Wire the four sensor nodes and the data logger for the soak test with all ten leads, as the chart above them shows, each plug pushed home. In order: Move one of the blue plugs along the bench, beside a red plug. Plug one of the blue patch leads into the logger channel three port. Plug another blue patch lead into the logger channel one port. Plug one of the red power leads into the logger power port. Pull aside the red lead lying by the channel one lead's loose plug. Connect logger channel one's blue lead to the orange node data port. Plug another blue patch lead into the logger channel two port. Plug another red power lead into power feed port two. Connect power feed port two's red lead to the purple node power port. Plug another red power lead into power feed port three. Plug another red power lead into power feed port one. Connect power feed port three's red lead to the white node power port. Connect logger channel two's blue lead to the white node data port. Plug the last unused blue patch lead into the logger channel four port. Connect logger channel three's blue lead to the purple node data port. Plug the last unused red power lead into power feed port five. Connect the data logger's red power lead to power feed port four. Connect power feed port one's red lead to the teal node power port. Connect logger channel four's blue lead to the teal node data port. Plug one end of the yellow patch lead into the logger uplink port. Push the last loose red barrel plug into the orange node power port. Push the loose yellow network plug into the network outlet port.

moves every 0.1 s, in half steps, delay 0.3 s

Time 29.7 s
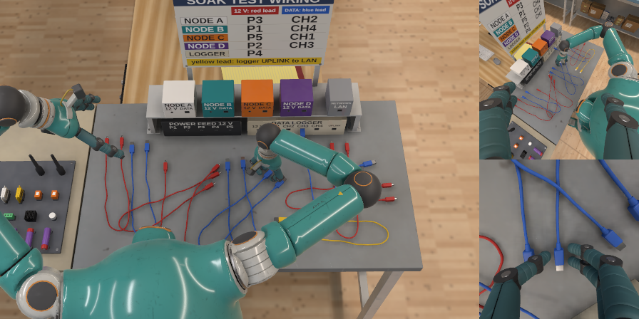C560 R517886459501600506427497568025t500479645i512521647m488521646e572814408 L426752414555578531549501413126t500575645i512426647m488426647e342761388

Rt500504500i500495500m500496500
R498508501t500505500i500495500m500496500
Rt500505500i500495500m500496500
Ri500495500m500496500
Rt500505500i500495500m500495500
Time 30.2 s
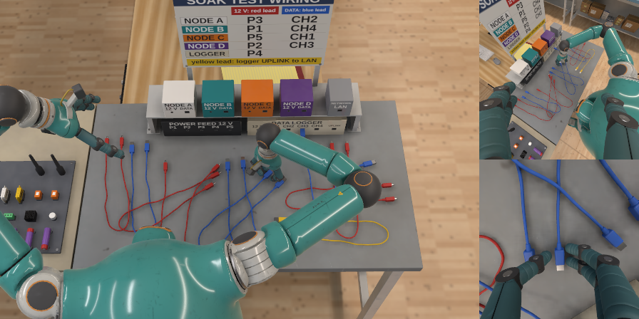C560 R517886459501600505427497568020t500480646i512517647m488517646e572814408 L426752414555578531549501413126t500575645i512426647m488426647e342761388

Rt500506500i500495500m500495500
Rt500501500i500500499m500495500
Rt500505498i500497498m500498499
Rt500510496i500493497m500495497
Rt500516494i500489496m500492496
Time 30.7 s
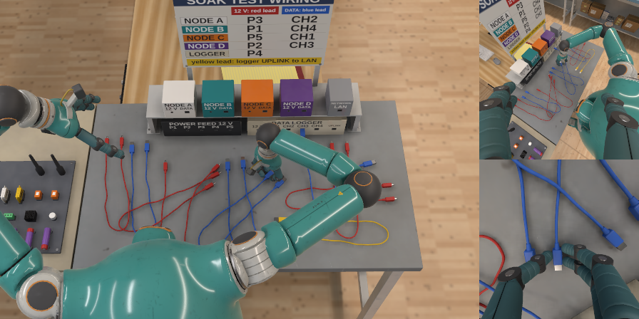C560 R517885459501600505426498568012t500482646i512511647m488512647e572814408 L426752414555578531549501413126t500575645i512426647m488426647e342761388

Ri500489496m500491496
Rt500515494
hold
hold
R498486501t500521491i500485493m500486494
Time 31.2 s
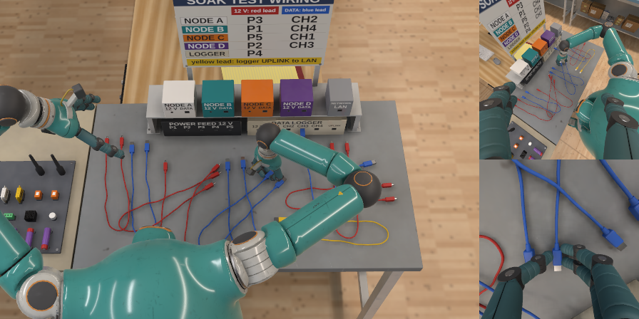C560 R517886459501600505426497568010t500483645i512510646m488510646e572814408 L426752414555578531549501413126t500575645i512426647m488426647e342761388

R498462501t500525488i500481491m500483492
R500440504503496501500t500525487m500482491
R502436506500490500500t500520491i500484493m500486494
R504452510500486500500t500517493i500486494m500488495
R505474516500482500500
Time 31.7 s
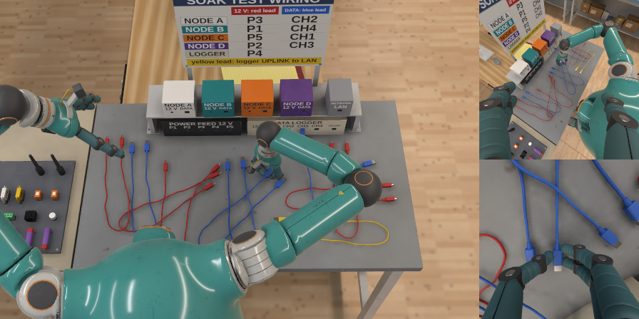C560 R516882459501600505426497568009t500484645i512510646m488510646e572813408 L426752414555578531549501413126t500575645i512426647m488426647e342761388

R506486520500474500500t500518492
R507490526500464500500
R511494536498450501500
R513498544498442501500e491504515
R513502544500442500500t500519491i500485493m500487494
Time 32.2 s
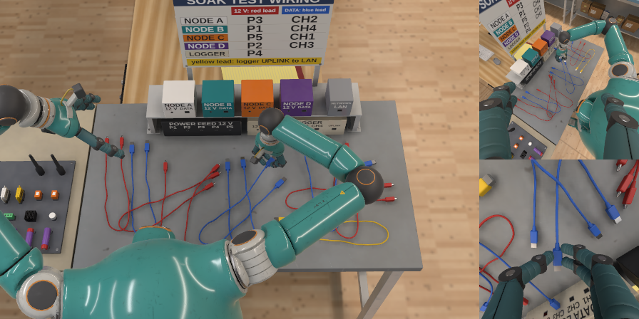C560 R517871462500600506417496555009t500484645i512510646m488510646e572809407 L426752414555578531549501413126t500575645i512426647m488426647e342761388

R512506545500446500500t500518492i500485494
R508518550500460500500
R504534552500476500500
R502536544502488499500
R500530533
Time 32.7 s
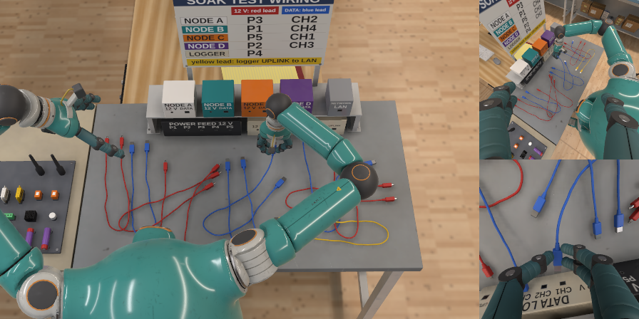C560 R521871473496600504400496508009t500484645i512510646m488510646e569811412 L426752414555578531549501413126t500575645i512426647m488426647e343761389

R499516517
hold
Ri500485493
hold
hold
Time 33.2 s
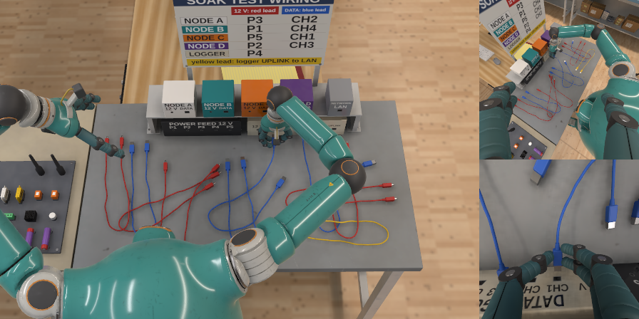C560 R521878483496600503400496497009t500484645i512510647m488510646e564818418 L426752414555578531549501413126t500575645i512426647m488426647e343761389

R503500512501498502500
R506500525500498504500
R504500526500498504500
R501500521
R501500516504500500500
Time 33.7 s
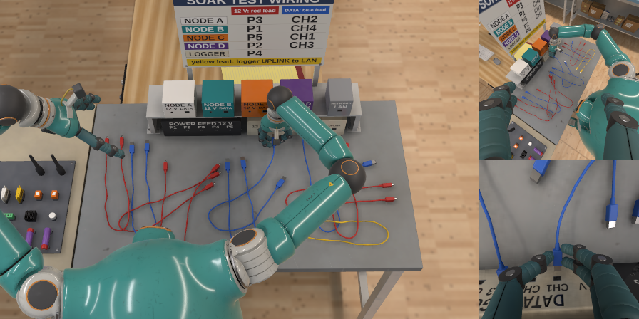C560 R522878484496600504400496496009t500484645i512510647m488510646e564818418 L426752414555578531549501413126t500575645i512426647m488426647e343761389

R500500514506500498500
R501498516507500500500t500519491i500484493
R501500521508500502500t500522490i500482492m500485493
R501500521507500500500t500524488i500481491m500483492
R499498522t500525487i500480490m500482491
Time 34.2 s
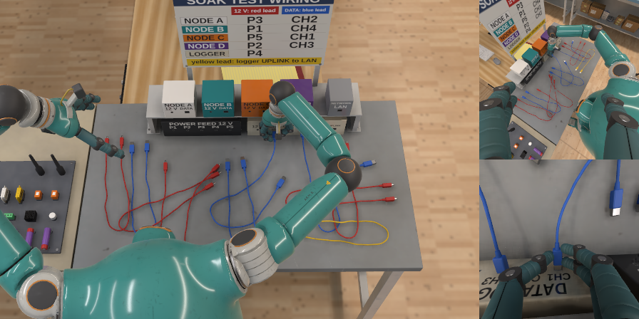C560 R522878489494600506400494495009t500484645i512510646m488510646e562819420 L426752414555578531549501413126t500575645i512426647m488426647e343761389

R499498522m500481491
Ri500479490
hold
hold
R501498509t500519491i500484493m500486494
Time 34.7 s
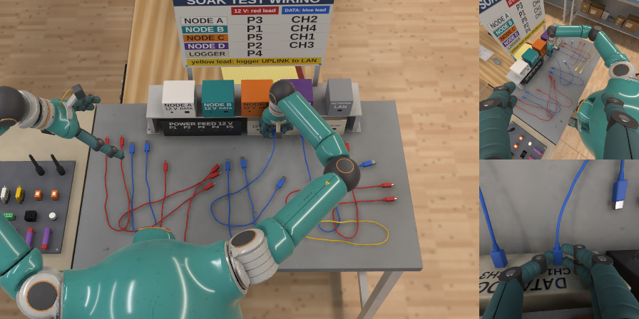C560 R522878491494599508400494495009t500485645i512511646m488510646e561820421 L426752414555578531549501413126t500575645i512426647m488426647e343761389

R500496504t500507497i500494498m500495498
R501494502t500499500i500501500m500501500
R502488499t500498500i500502500m500502500
R501472490t500497500i500503500m500503500
R504462483t500496500i500503500m500504500
R518466479i500507500m500507500
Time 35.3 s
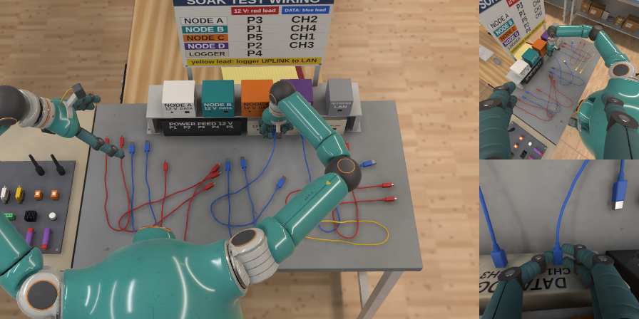C560 R522878491494599509400494495011t500483645i512512647m488512646e562819420 L426752414555578531549501413126t500575645i512426647m488426647e343761389

R538474481497502499500m500506500
R570486487
R597498493497504499500
R619502494496506498500m500501500
R626504494496504498500
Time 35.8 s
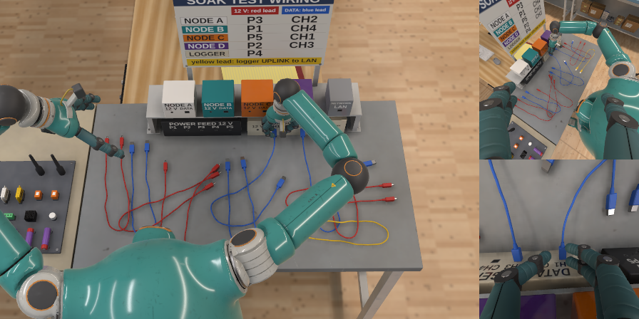C560 R526870487494599510400495495022t500479645i512518647m488518646e566814416 L426752414555578531549501413126t500575645i512426647m488426647e343761389

R617506495496504498500e516484476
R601508495496504498500e508486486
R576510497e505496492
R550510497499502498500
R522510498
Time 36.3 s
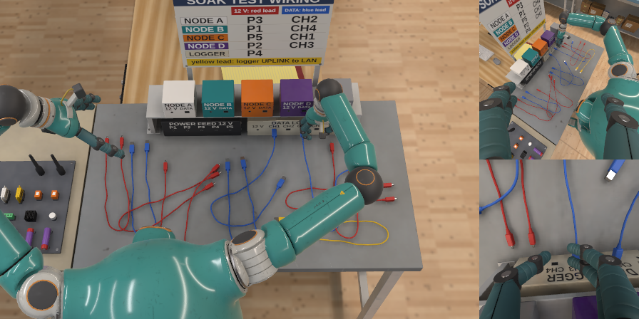C560 R557870485495600506400495499024t500479645i512520647m488520647e572810407 L426752414555578531549501413126t500575645i512426647m488426647e343761389

hold
R500500500
hold
hold
R498520494500498500500
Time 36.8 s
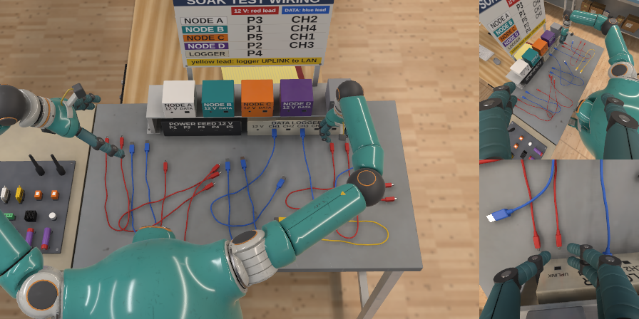C560 R569872484496600505400496501024t500479645i512520647m488520647e573809406 L426752414555578531549501413126t500575645i512426647m488426647e342761389

R496540490
R497550492500498500500
R498552494
R500546496500498500500
R499530498
R500514500
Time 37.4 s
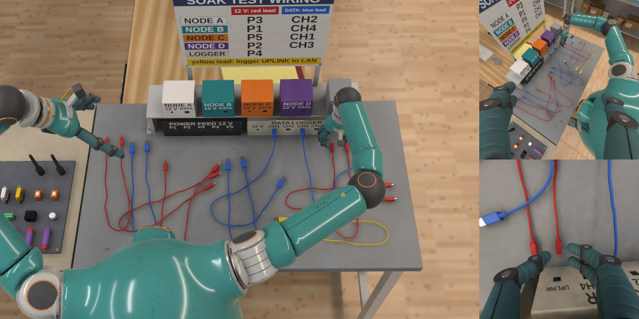C560 R568879483496600505400496500024t500479645i512520647m488520647e574811405 L426752414555578531549501413126t500575645i512426647m488426647e342761389

hold
Rt500499501
hold
Rt500502501i500495500m500496500
Rt500504501m500495500
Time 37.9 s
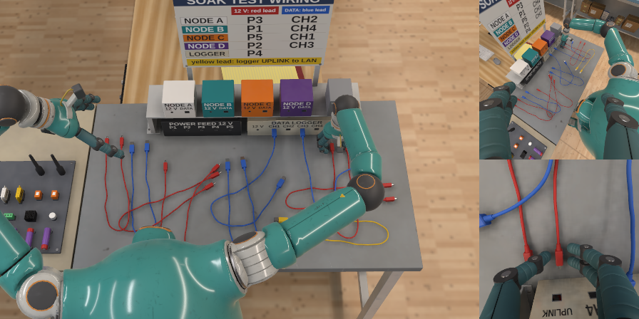C560 R568886482496600505400496499024t500479645i512520647m488520647e574814405 L426752414555578531549501413126t500575645i512426647m488426647e342761389

Ri500495500
Rt500505500i500494500m500495500
Rt500506500i500495500m500495500
Ri500494500m500495500
Rt500506500i500494500m500495500
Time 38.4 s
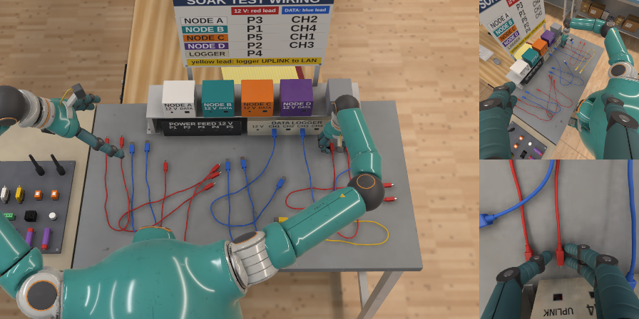C560 R568885482497600505400497499018t500481646i512516647m488516647e574814405 L426752414555578531549501413126t500575645i512426647m488426647e342761389

Rt500501500i500497500m500495500
Rt500504498i500497498m500498499
Rt500510496i500493497m500495497
Rt500515493i500490495m500492495
Rt500516494m500491496
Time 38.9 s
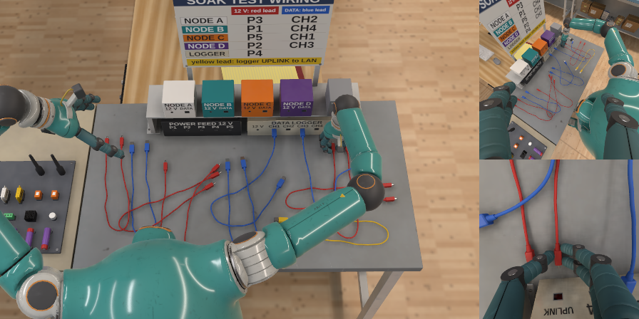C560 R568885482497600505400497499009t500484646i512510648m488511647e574814405 L426752414555578531549501413126t500575645i512426647m488426647e342761389

Rt500514494i500490495
hold
hold
R497486499t500520490i500484493m500486494
R496464500t500525487i500481491m500482492
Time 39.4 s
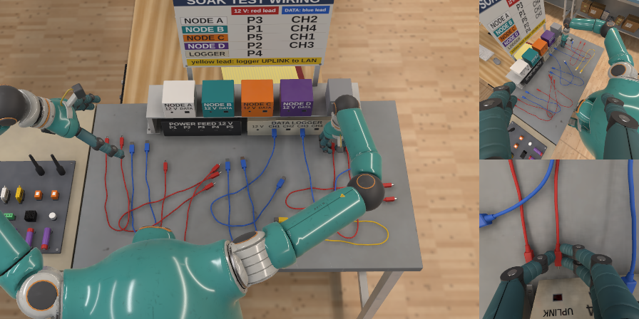C560 R568886482497600505400497499006t500486645i512509646m488510646e574814405 L426752414555578531549501413126t500575645i512426647m488426647e342761389

R494440502t500522489i500482492m500483493
R489434498t500517492i500486494m500487494
R482452497
R475474497
R465486496
